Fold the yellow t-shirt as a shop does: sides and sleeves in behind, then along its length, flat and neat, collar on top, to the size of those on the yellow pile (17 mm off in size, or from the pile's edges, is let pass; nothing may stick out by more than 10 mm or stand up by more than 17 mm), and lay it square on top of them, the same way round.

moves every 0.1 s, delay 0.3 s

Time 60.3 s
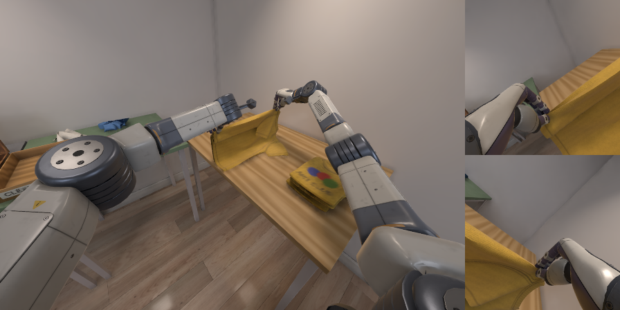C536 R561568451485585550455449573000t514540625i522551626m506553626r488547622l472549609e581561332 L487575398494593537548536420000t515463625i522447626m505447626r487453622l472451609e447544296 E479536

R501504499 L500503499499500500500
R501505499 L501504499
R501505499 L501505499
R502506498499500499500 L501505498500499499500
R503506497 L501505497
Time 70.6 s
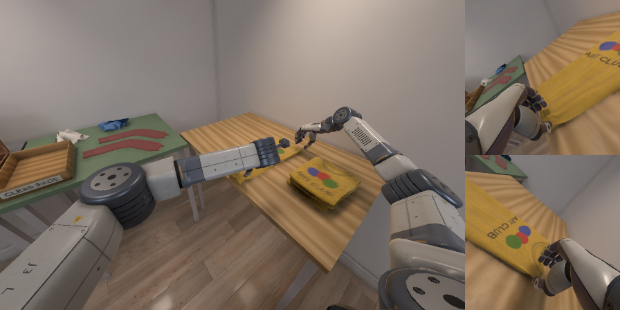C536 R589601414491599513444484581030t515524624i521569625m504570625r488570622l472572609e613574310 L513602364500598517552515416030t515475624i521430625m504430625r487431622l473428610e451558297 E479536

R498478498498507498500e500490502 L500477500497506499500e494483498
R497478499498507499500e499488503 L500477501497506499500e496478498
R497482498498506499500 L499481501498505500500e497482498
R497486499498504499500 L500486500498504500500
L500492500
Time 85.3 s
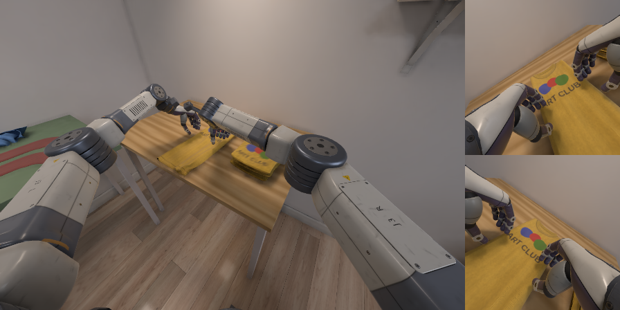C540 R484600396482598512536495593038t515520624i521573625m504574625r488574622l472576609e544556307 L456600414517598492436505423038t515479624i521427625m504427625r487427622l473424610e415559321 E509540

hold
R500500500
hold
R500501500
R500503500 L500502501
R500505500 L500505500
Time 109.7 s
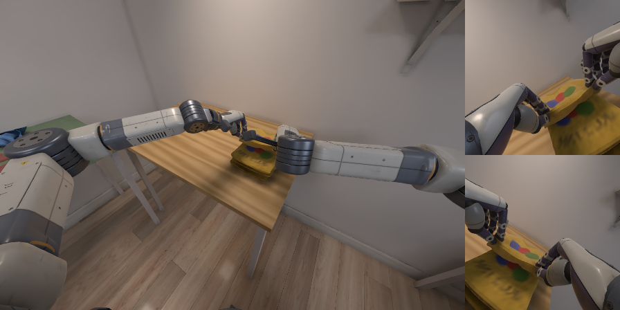C540 R540583356499588547538456581001t516541624i522554627m505558625r488549621l472550609e611551290 L513583376541589521441544432000t516462624i522447626m506446626r487453622l472451609e403556315 E509540

R495506493499500500500e498499502 L495506493499500501500
R495506493 L496506493e496500497
R496505494 L496505494e496499497
R496505495 L496504495e496499497
R496505495 L496505495
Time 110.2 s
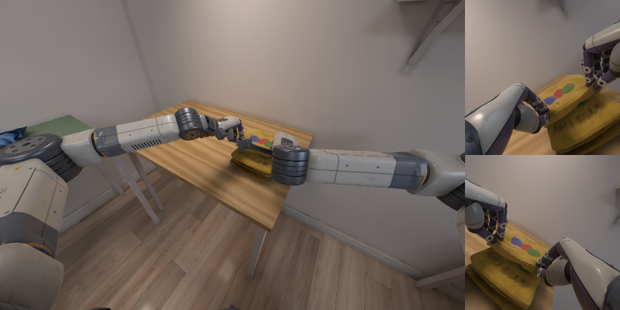C540 R537586352499588547538457582001t516541624i522554627m505558625r488549621l472550609e610552291 L510587372541589521441543432000t516462624i522447626m506446626r487453622l472451609e400558312 E509540

R496503496 L497503496
R497502496499500501500 L498503496
R498502497 L498502497
L499501498
hold
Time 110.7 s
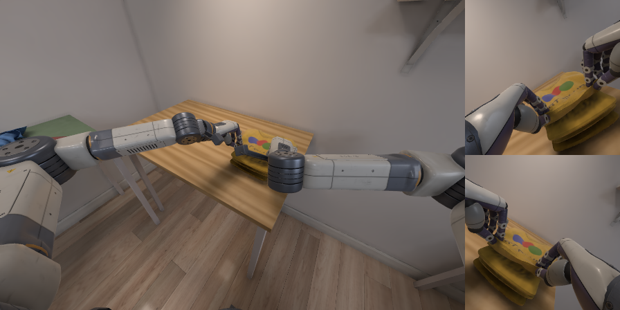C540 R535589349499589547538457582001t516541624i522554627m505558625r488549621l472550609e608553292 L508589369541589520441543432000t516462624i522447626m506446626r487453622l472451609e397559311 E509540

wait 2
R500501499 L499501499
R499501498 L498501499
R498501497 L498501498
R497501497 L498501497
R497502497500500499500 L497502496
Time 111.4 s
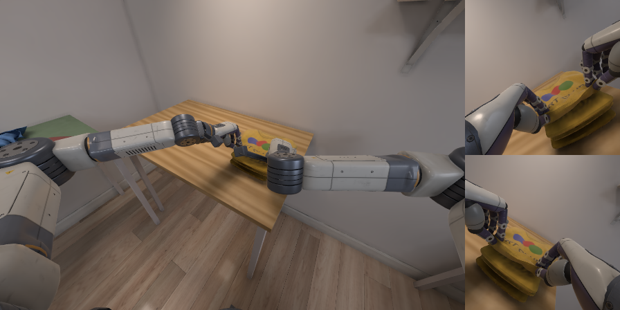C540 R534590348498589546539459582001t516541624i522554627m505558625r488549621l472550609e608553293 L507590368541589520441543432000t516462624i522447626m506446626r487453622l472451609e396559310 E509540

R497502496 L497502496499500501500
R497502496 L497502496
R497502496501499500500 L497502496
R497502496 L497502496
R497502496 L497502497
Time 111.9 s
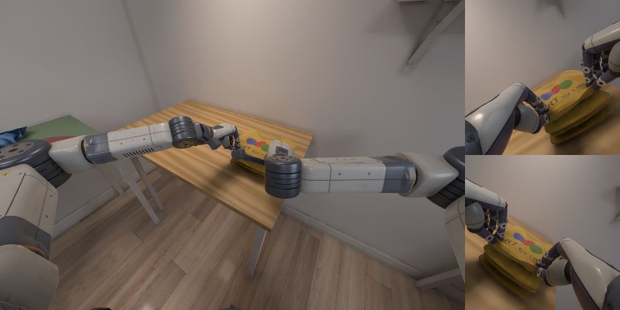C540 R533590347499589546538458582001t516541624i522554627m505558625r488549621l472550609e607554294 L506591367540589520441542431000t516462624i522447626m506446626r487453622l472451609e395560309 E509540

R498501497 L498502498m499512494
R499501498 L499501498
hold
hold
L499501500
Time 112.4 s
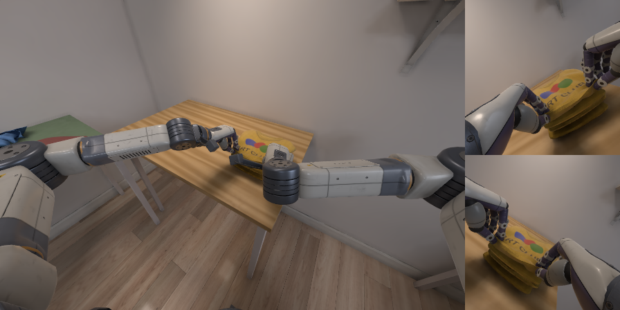C540 R532591345499588547538457582001t516541624i522554627m505558625r488549621l472550609e606555294 L505591365540590520440542431001t516462624i522447626m505446626r487453622l472451609e394560308 E509540

hold
hold
hold
R501498502 L502498501
R502495503 L503496503
R504494504 L504494505501500500500
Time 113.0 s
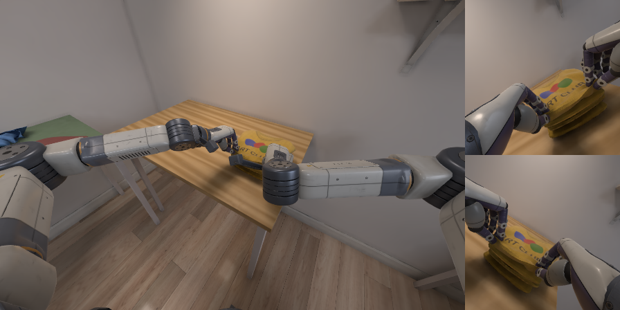C540 R532592345499588547538457582001t516541624i522554627m505558625r488549621l472550609e606555294 L504592365540590520440542431001t516462624i522447626m504446626r487453622l472451609e393560308 E509540

R505493505500499500500 L504493505501499500500
R505492506 L504491505501499501500
R504491506501499501500 L505491506501499501500
R505490507501499501500 L506490507
R506489508 L506489507501499500500
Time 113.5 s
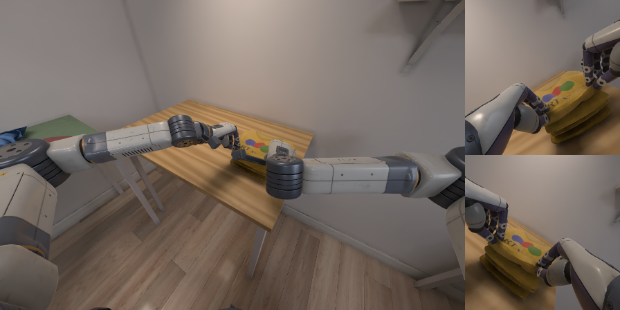C540 R533589347498589547537457582001t516541624i522554627m505558625r488549621l472550609e607554293 L506589367540589521441542431000t516462624i522447626m504446626r487453622l472451609e395559309 E509540

R506488508500499500500e506491495 L506488508501498500500
R506488508501499500500e506492495 L506488509501498501500
R506486509501499501500e505493495 L506486509
R507485510e505493495 L506485509501499500500
R507484510 L506484509501499500500
